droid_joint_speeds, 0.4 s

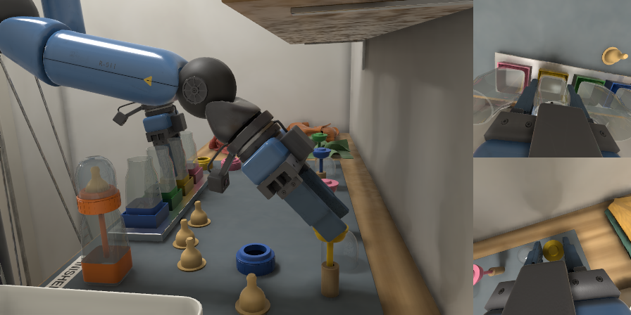R joints 7 27 51 -1 -34 1, 728 -300 112, 69 -9 -72, -14 -99 0, 42. L joints -31 -3 96 -5 -84 31, 409 42 80, 18 0 -98, 0 -100 0, 56. Torso joints 821. Base. Camera 700 -764 306, -18 95 -24, 98 17 -5

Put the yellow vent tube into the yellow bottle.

[0.00, -0.11, 0.57, 0.01, -0.46, -0.02, 0.57, 0.00, 0.01, -0.01, 0.00, 0.00, 0.00, 0.23, 0.000, 0.000, 0.000, 0.000]
